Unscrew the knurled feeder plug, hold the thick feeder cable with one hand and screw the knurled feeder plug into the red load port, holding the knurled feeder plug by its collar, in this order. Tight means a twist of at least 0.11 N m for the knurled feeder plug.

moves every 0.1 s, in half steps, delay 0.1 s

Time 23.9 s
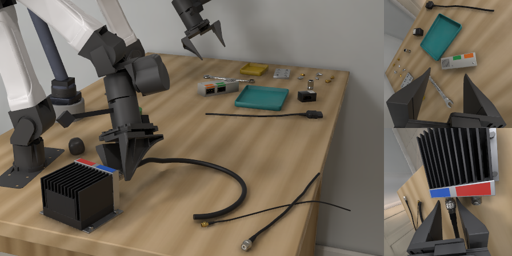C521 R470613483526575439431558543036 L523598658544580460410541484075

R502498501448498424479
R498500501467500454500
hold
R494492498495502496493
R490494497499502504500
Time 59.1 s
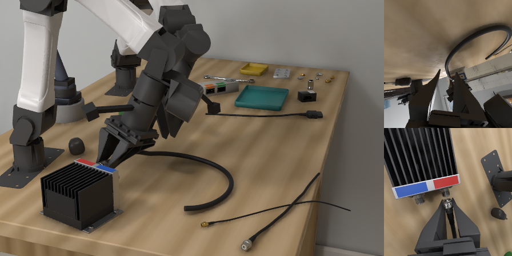C521 R459611493451587491424462553019 L493613535456571444549467420034

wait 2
R496496499
hold
L497506497
R495494496 L492510492
R493494494502498501500 L487516486501500502500
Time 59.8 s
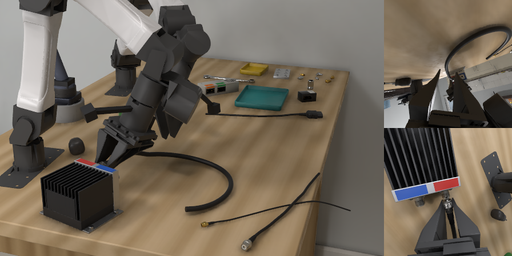C521 R458611493451587491424462553019 L493614535456571444549467419034

R490494491 L481520480501498502500
R489496489 L475524477501496502500
R487494486 L474526474501496502500
R486494484 L478528475503498503500
L484524481503498503500
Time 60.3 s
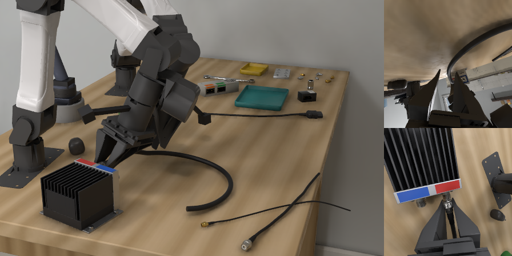C521 R458611493453588494423462551019 L487619529455570445552470420034

L489518489
L493512494
hold
hold
hold
R497496497487496494500
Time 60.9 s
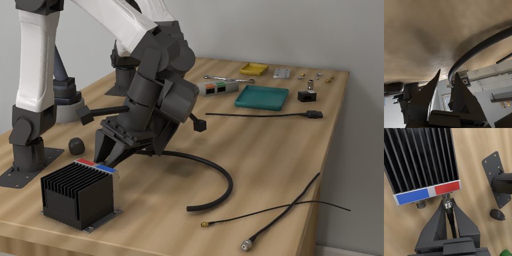C521 R457611493452588495424462552019 L486620528455570444553470420034

R506498510481496486500
R505496512490498497500
R502494507506498514500
R495494496508498517500
R493494494
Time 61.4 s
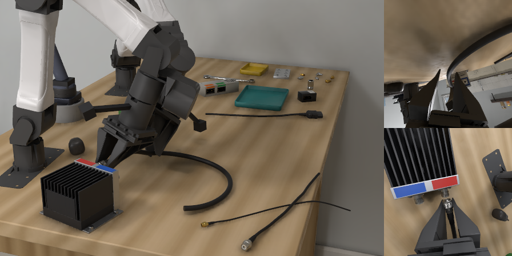C521 R458611494451587491423463552019 L486620528455570444553470420034

R493496494501500502500
R495496496
hold
hold
R501496502494498490500
R505498505488498482500
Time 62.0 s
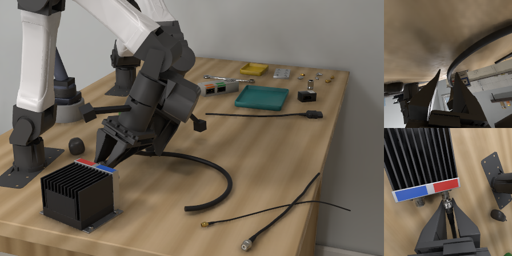C521 R458611493452587491423463552019 L486620528455570444553470420034

R503496505495500495500
R499494504508500515500
R494494498510500517500
R491496494
R493496494
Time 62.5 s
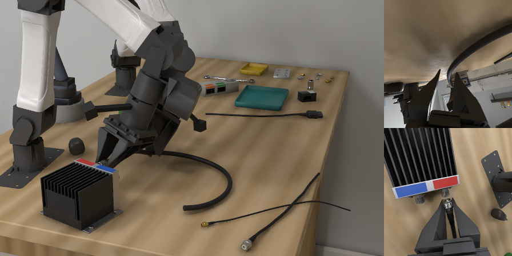C521 R458611493451587491424462553019 L486620528455570444553470420034

hold
hold
R497496497
R496496493
R494496492
R492496490
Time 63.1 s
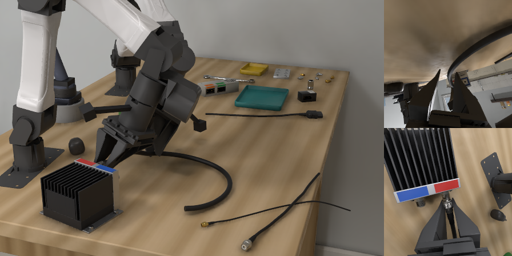C521 R458611493451587492424462552019 L486620528455570444553470420034

R489496487499498502500
R486494482
R486494482
hold
hold
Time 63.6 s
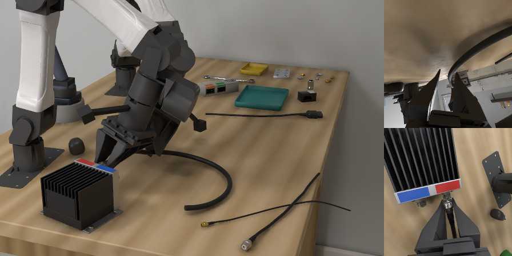C521 R458611493453588494423462552019 L486620528455570444553470420034

R497496495487498494500
R504498507481498486500
R506496508490496499500
R502492501504496516500
R496492493506498516500
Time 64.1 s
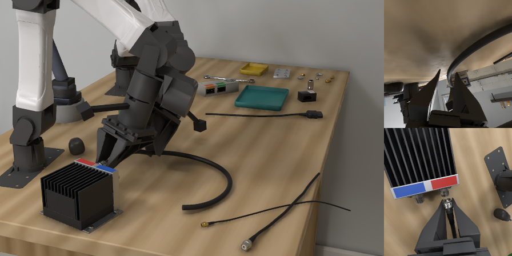C521 R459611494454588490423465553019 L486620528455570444553470420034

R492494490
hold
R497496495501498502500
hold
hold
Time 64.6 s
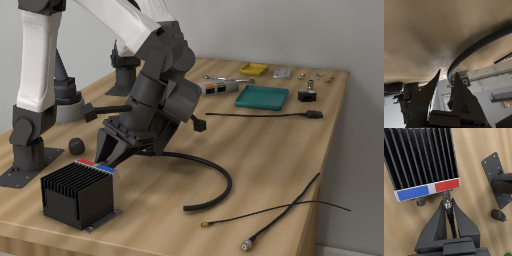C521 R458611493451587491423462552019 L486620528455570445553470420034

R499498504492500490500
R502498509486500482500
R500494508495500495500
R499492504508500515500
R495494496510500517500
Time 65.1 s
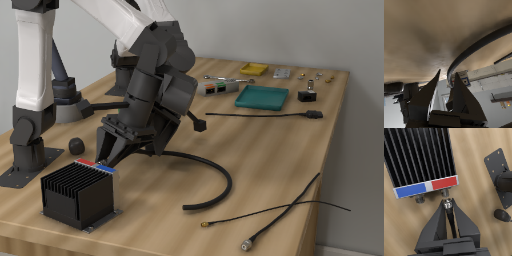C521 R459611494452587490423464553019 L486620528455570445552470420034

R492496492
hold
hold
hold
R495496496
R493496494
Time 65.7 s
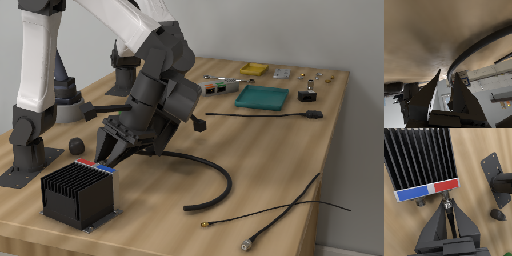C521 R458611493451587491424462553019 L486620528455570444553470420034

R492496492
R491496489
R487496486499498502500
R486494482
R484494481
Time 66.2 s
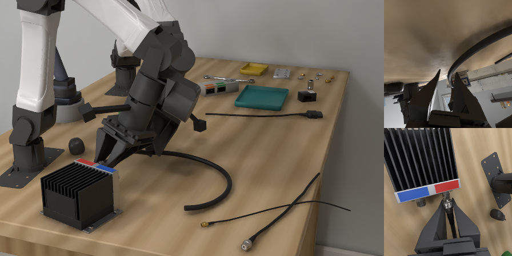C521 R458611493452588493423462552019 L486620528455570445553470420034

hold
hold
R493496494486498496500
R500498506480498488500
R502496507490496499500
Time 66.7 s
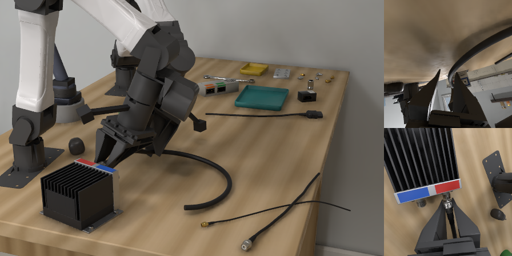C521 R458612493456589491422467554019 L486620528455570444553470420034

R502492501504496516500
R497492495508496517500
R494494492
hold
R495496496499500502500
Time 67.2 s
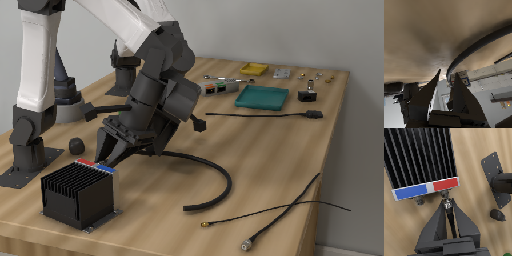C521 R458611493451587491423462552019 L486620528455570444553470420034

hold
hold
R497496497
R495494495
R494494492
R492494490
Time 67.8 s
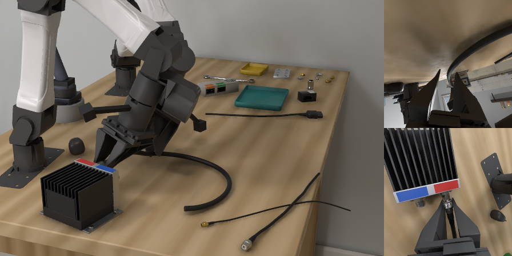C521 R458611493451587491424462552019 L486620528455570444553470420034

R489492487
R486492482
hold
hold
R497496495485498494500
